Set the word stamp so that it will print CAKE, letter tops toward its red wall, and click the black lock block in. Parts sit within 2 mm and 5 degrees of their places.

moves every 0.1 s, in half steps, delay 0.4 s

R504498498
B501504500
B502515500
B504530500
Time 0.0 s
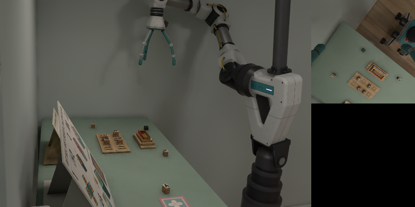C515 R501545626500600500544500410175t500404700i583548700m417548700e577487672

B506544500
B508554499
B509560499
B509562499
B509559500
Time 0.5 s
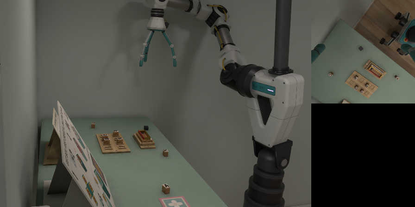C515 R503546621500600499543499410175t500404700i583548700m417548700e579487666

B508552500
B506541500
R497502512 B504528500
B502513500
hold
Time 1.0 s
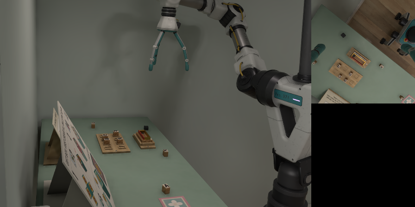C515 R514544588500600501543501410175t500404700i583548700m417548700e588487637

hold
hold
hold
hold
R494496477t500502500i499499500m501499500 B500500500
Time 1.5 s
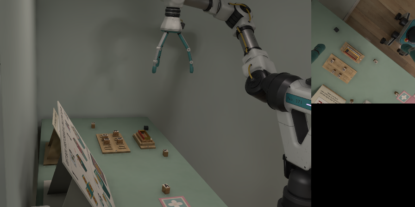C515 R516545580500600500543500410175t500404700i583548700m417548700e592488626

R477500466500502500500t500507500i494497500m506497500
R453508449t500512500i490494500m510494500
R434514433500504500500t500511500i490495500m510495500
R420518413500506502500t500511500i491495500m509495500e407478444
R409522402500508502500t500511500i491495500m509495500e391490441
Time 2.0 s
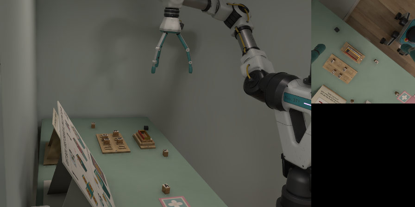C515 R515545579500600500543500410175t500405700i582547700m418547700e592487625

R406530398500508502500t500511500i491494500m509494500e384504438
R404538398500508502500t500511500i491494500m509494500e382514436
R406542398498508502500t500511500i491494500m509494500e382526436
R408546400498510502500t500511500i490495500m510495500e388530432
R411552405498510504500t500511500i490495500m510495500e392540435
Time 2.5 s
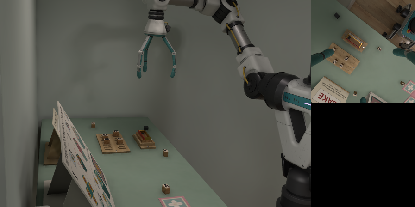C515 R499549563501600501540500408138t500425700i566538700m434538700e576482615

R417558411500508504500t500511500i490495500m510495500e400546436
R429564422500506504500t500511500i490494500m510494500e409552445
R442566436498506502500t500512500i490494500m510494500
R458566456t500512500i490494500m510494500
R475560469498504502500t500512500i490494500m510494500
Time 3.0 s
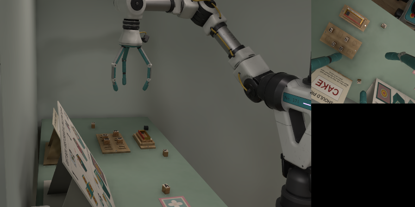C515 R478559542501600501534501406102t500444700i550529700m450529700e551485599

R489540485t500511500i490494500m510494500
Rt500506500i495497500m505497500
R502502498500500502500t500503500i495497500m505497500
Rt500504499i495497499m505497499
Rt500509498i489494498m511494498
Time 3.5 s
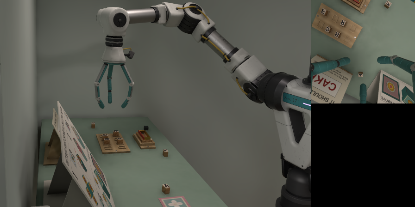C515 R467574530501600500530500405064t500464700i534520700m466520700e537493588

Rt500499500i499500500m501500500
hold
Rt500495501
Ri502501500
R504496498m499500500
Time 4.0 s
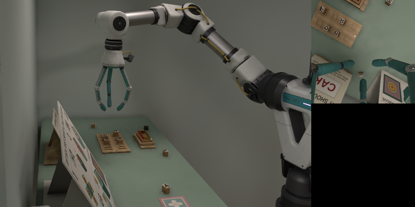C515 R467575530500600500530500405039t500474698i523513699m477513699e536494588

R506494499
hold
hold
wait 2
R491504489500506500500t500505500i496497500m504498500e481520492
R476512477498516502500e469532487
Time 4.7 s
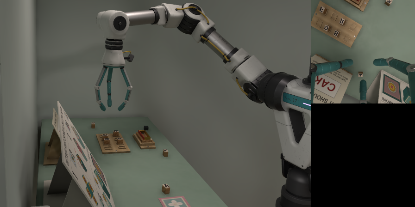C515 R467575530500600500530500405050t500469700i527516699m473516700e536493588

R459532464494532501500t500501500i499499500m502499500e458540474
R448550457492548501500t500507498i491495498m510494498e453550469
R443572452488568501500t500501500i499500500m501499500e449558465
R441592450484586500500e453560469
R446606456482594498500e458562476
R455608463480594498500
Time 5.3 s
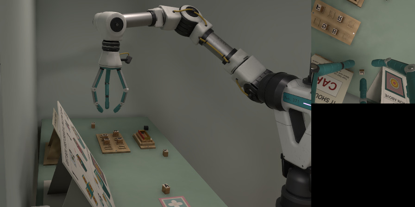C515 R464577527500600499522499402042t500473700i524514699m476514700e533497586

R469604473482582496500
R478596482484570496500
R487584487488552497500
R495570491490538497500
R498556496494524499500
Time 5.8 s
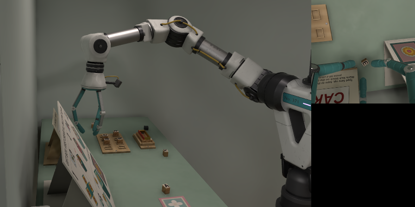C515 R451597516498599489463489408039t500474699i522513699m478513699e524508579

R500542498496514500500
R502522500
hold
hold
R504498498
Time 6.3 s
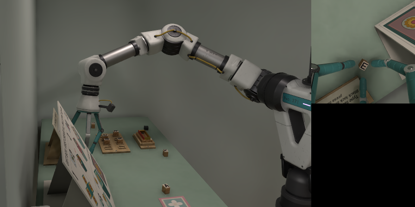C515 R447615513495598482431484430039t500474699i523513699m478513699e520515578

hold
hold
hold
R504506500
R504516498500498500500
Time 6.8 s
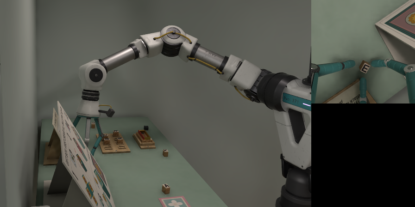C515 R447618513495598482429483432039t500474699i523513699m478513699e520516578

R504522500
R502520498
hold
R502504498
hold
hold
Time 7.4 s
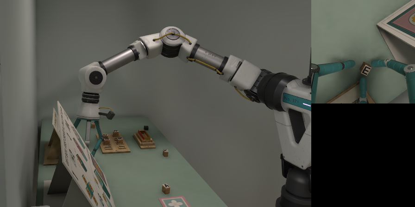C515 R447621513495598482429484431039t500474699i523513699m478513699e519518578

hold
R504496500t500503500i498499500m502499500
Rt500508500i493496500m507496500
Rt500503500i499499500m501499500
Rt500505498i494496498m507496498
Rt500502500i499499500m502499500
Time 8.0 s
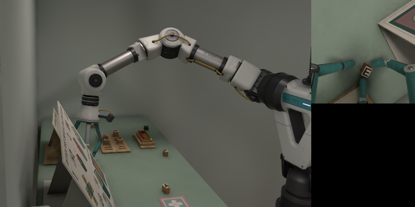C515 R447623513495598482430484431039t500474699i522513699m478513699e519518577

R502494498t500504501i497498501m503498501
R504480500t500502501i502502501m498502501
R506464503500498500500t500501500i498500500m502499500
R516442516502490500500t500504498i493496497m507496497
R531428533502480498500t500508497i488493496m513493496
